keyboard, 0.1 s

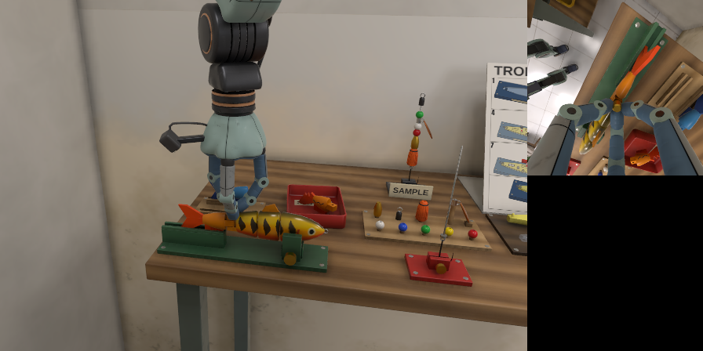R -38 281 564, 0 100 0, 17 0 99, 5, tips 0 -11 145, 7 12 145, -3 5 141. Base. Camera 1207, 1 37 93, 100 -2 0

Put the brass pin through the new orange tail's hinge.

-
